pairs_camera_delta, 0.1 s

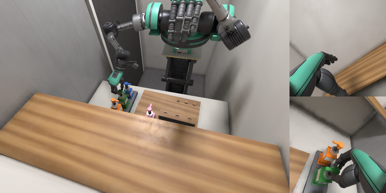R -154 -36 896, 8 61 79, -57 67 -47, 17, tips 17 31 124, 23 63 125, 5 63 125, -10 43 56, -22 42 50. L 88 -172 420, -7 92 40, 28 -36 89, 96, tips 15 12 123, 21 -106 124, 4 -106 125, -13 -107 122, -28 -104 102. Base. Camera 855, -8 -62 -78

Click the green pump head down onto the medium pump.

R: position x=+0 y=+0 z=+0 rotation rx=+0.0 ry=-0.2 rz=-0.2 grip=+2 thumb thumb_x=+1 thumb_y=-1 thumb_z=+0 index index_x=+0 index_y=+1 index_z=+0 middle middle_x=+0 middle_y=+1 middle_z=+0 ring ring_x=+0 ring_y=-1 ring_z=+1 little little_x=+1 little_y=-1 little_z=+0 | L: position x=+0 y=+0 z=+0
